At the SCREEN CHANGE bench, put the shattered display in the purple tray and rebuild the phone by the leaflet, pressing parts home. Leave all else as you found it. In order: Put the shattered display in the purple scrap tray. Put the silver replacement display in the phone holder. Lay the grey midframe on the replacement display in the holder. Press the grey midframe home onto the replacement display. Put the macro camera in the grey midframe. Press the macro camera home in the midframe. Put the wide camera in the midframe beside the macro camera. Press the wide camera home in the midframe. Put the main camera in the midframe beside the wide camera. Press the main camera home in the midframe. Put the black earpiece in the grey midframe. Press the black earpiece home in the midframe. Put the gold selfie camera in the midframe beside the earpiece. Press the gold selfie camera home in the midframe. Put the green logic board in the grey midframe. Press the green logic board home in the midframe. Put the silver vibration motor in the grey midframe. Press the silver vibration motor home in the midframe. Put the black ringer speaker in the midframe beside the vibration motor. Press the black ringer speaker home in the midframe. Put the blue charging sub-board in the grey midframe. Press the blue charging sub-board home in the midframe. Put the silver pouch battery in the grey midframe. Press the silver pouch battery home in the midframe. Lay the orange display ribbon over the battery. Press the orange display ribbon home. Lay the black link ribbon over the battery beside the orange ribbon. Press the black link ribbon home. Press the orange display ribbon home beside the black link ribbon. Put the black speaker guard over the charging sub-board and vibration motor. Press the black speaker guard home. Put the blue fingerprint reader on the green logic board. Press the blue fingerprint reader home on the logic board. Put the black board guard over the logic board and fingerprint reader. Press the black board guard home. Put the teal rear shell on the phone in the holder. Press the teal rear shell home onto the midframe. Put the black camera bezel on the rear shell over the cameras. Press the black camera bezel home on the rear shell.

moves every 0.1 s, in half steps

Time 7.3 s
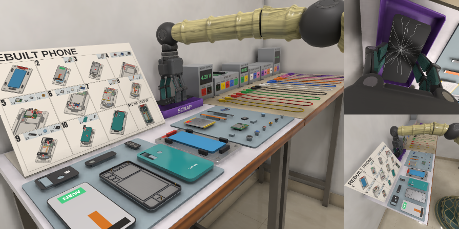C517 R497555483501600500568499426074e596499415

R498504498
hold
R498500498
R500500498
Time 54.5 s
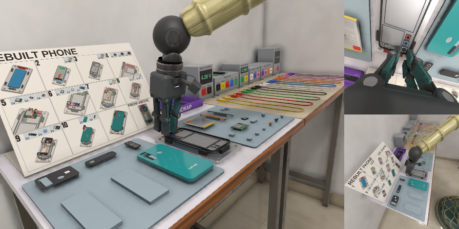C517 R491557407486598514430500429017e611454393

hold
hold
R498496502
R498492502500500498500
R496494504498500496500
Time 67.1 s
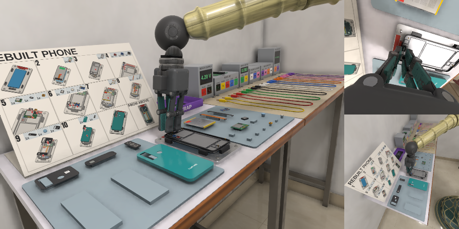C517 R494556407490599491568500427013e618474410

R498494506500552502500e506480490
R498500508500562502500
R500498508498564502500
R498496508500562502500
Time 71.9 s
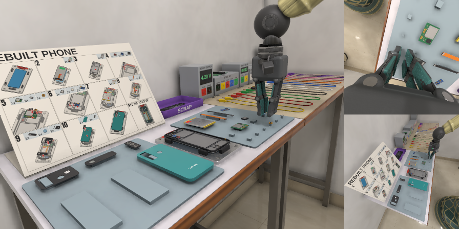C517 R565554420500600500424500565014e651429370

R532514503500514500500
R520518501
R510516500
R502510500
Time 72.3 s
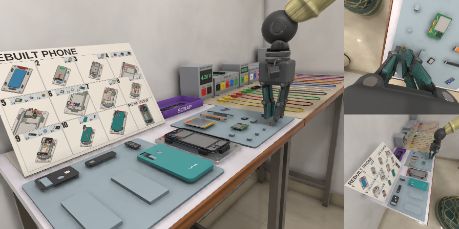C517 R570557421500600500429500570014e653429369

R500506500
hold
hold
hold
R498506498
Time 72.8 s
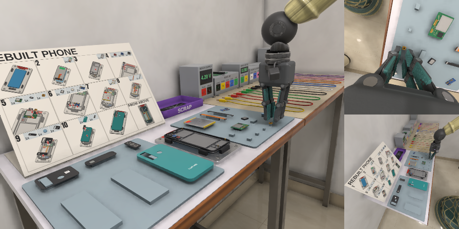C517 R570558421500600500428500570014e653429370

R498510498
R500510500
R500504500
hold
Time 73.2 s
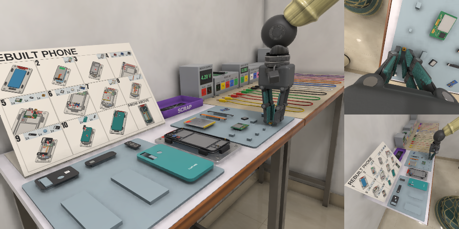C517 R570560421500600500428500570014e652429370

R500500498500500500494
hold
hold
hold
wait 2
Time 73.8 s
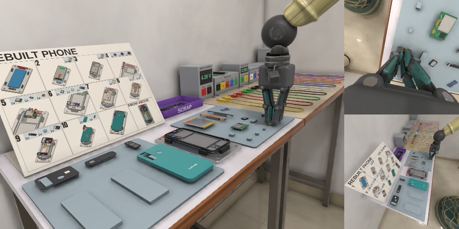C517 R570560421500600500428500570008e652429370

R498486500
R494474500
R468468497e488498498
R436470495e464500503
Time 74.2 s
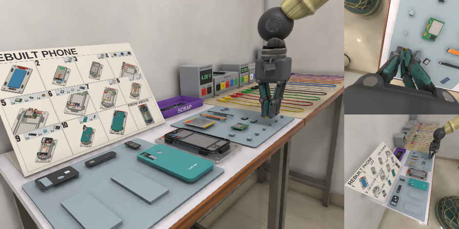C517 R565554421500600500428500570008e651428369

R412482494e436504507
R400494494e419508511
R396500494e415512511
R396500492e415514511
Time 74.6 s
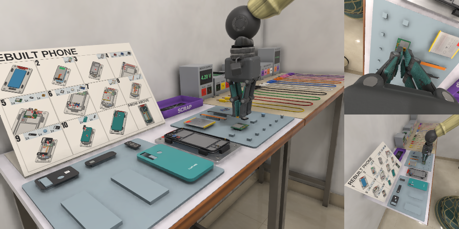C517 R543553419501600500428500570008e635430371

R396500492e418518509
R396500494e418520507
R396500494e418524505
R398500494e422524503
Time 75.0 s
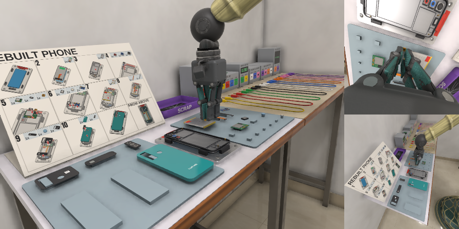C517 R520553418501600500428500570008e616434372

R410502494e430524503
R426504495e442522504
R448510496
R466512497
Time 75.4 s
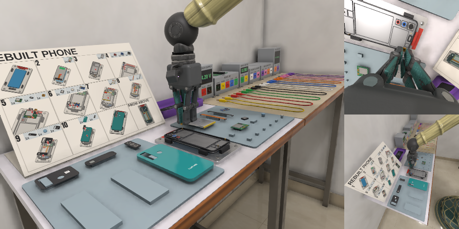C517 R506555416501600500428500570008e602439372

R482512499
R494508500
R500506500
R502504500
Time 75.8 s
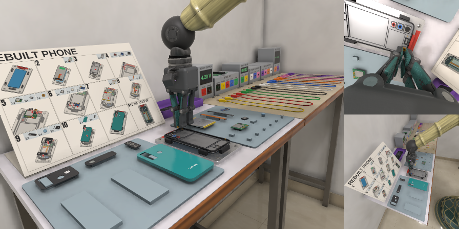C517 R504556416500600501428500570008e600440372

hold
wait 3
R500502498
R500506498
hold
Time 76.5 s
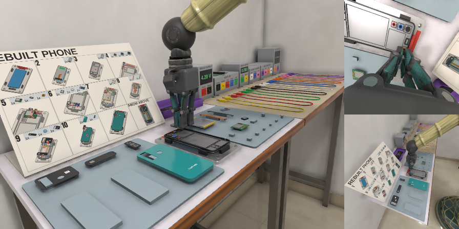C517 R504557416500600501428500570008e600440372

R500504500
hold
hold
hold
hold
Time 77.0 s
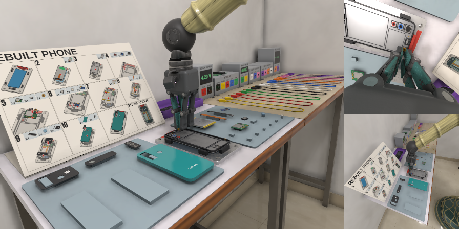C517 R504558416500600501428500570008e600440372

R500500500500500500505
hold
hold
hold
R500494498504500496500
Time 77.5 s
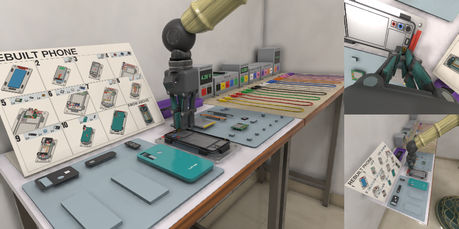C517 R504558416500600500428500570013e600441372

R498490498508500490500
R498488496517500483500
R498490496525500475500e433490429
R498492498523500477500
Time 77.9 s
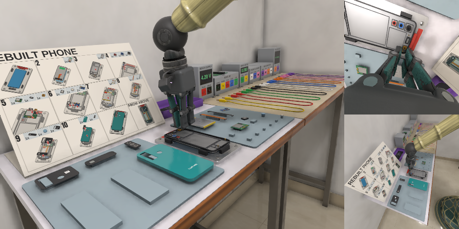C517 R504556416512598512428500570013e590438362

R498494498517500485500
R502496500508500492500
R502498500
hold
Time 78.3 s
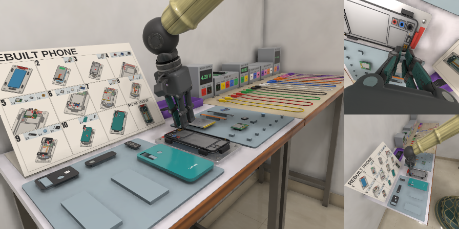C517 R504555416519596520428500570013e585438356

hold
R498500500500500498487
hold
hold
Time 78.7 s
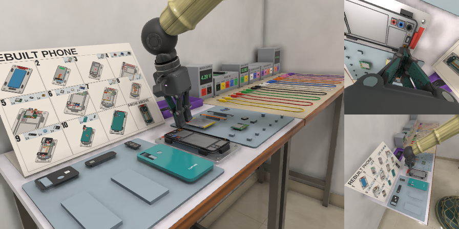C517 R504555416520596520428501570000e584438356

hold
R502502498
R500508498
R500510500
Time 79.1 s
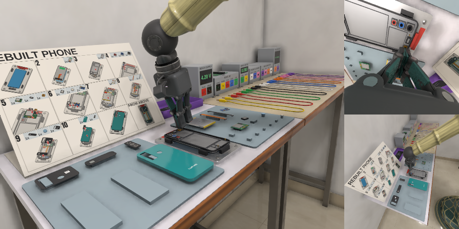C517 R504556416520596520428501570000e584439356

R500510502502500500500
R500508500
hold
hold
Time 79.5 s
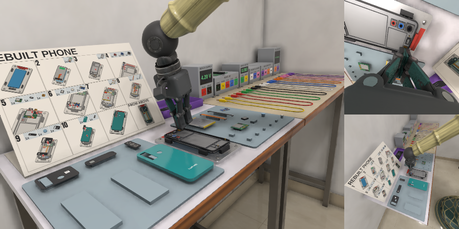C517 R504557416520596521428500570000e583439355

R502508502
hold
hold
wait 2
R500494502
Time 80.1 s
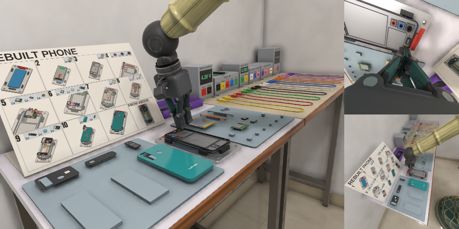C517 R504557416519596520428500570000e584439355

R502482500500498500500
R518474499498486502500
R538474500498472502500e561474515
R542486502496454502500e575476529
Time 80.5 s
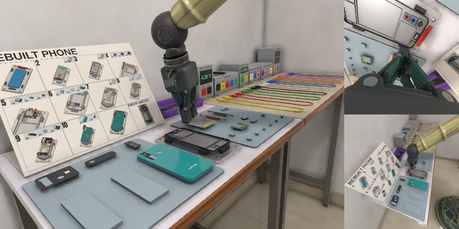C517 R509552416515596522418500558000e591435356

R540496504494440502532e584482539
R542500502494434502500e594488548
R548498502494434502500e602494552
R552498500494434502500e606502556
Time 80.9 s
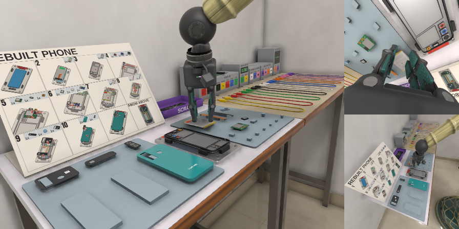C517 R519552417503598522401500511032e611432367

R554500502494434500500e608510558
R554500500494434500500e606520562
R550500500494434498500e602528562
R544502500494434498500
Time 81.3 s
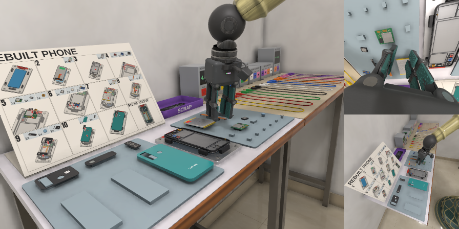C517 R530552417493598517408501461032e634436380

R538504502494436496500
R532504501494444496500
R528506499496456496500e552536538
R526514499498476498500
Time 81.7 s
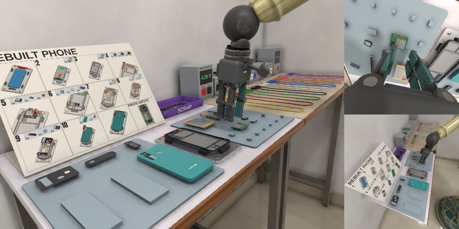C517 R538554417491599510430501429032e649444390

R522518499
R512516498
R504512498
R500508500
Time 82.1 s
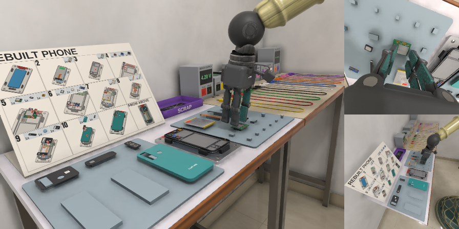C517 R540557417491599510430500429032e652446392

R500504500
hold
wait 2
R500506500
R500510500
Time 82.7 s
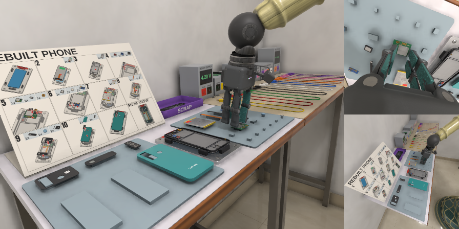C517 R540558417491599510430501429032e651446392

R500508500
R500504500
R500502500
hold
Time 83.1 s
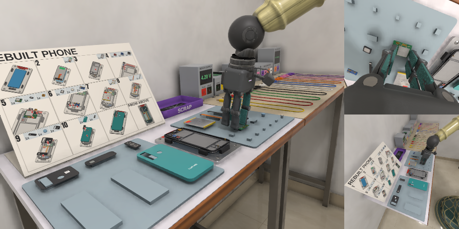C517 R540559417491599510430501429032e651446392

R500500500500500500492
hold
hold
hold
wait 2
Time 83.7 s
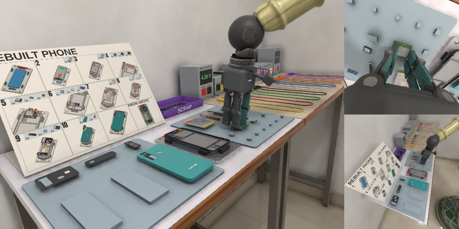C517 R540559417491599510430501429025e651446392

R498488498
R494476498
R470466493e484494495
R443468486e456494496
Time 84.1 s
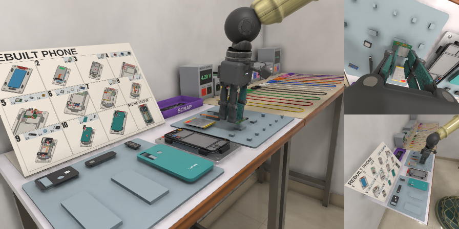C517 R536553416491599510430500429025e650445391

R417482481e426494493
R403494476e408498492
R399498476e404502492
R401500478e408506492
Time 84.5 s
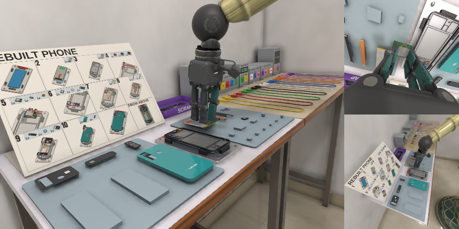C517 R515552411491599510430501429025e631444389

R413504478e420508493
R429506483e434508493
R450510488e452508494
R468514493e470508497
